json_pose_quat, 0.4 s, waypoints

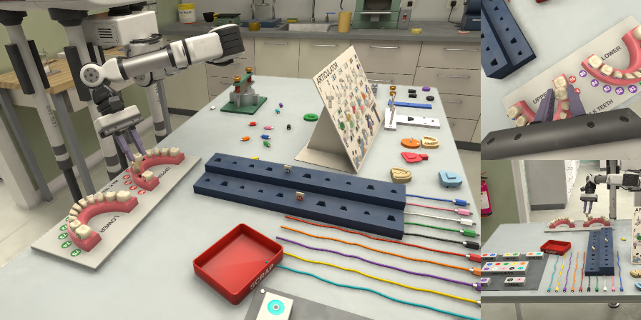R 414 -341 109, 48 -17 -86, -35 -94 -1, 25. Base. Camera 972 -930 531, -34 79 -52, 93 37 -5
{"arm": {"position": [0.414, -0.341, 0.109], "rotation": [0.041, 0.949, -0.174, 0.260], "gripper": 0.025}, "base": [0.000, 0.000, 0.000]}

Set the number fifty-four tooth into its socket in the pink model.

{"arm": {"position": [0.411, -0.341, 0.106], "rotation": [0.046, 0.948, -0.177, 0.260], "gripper": 0.000}}
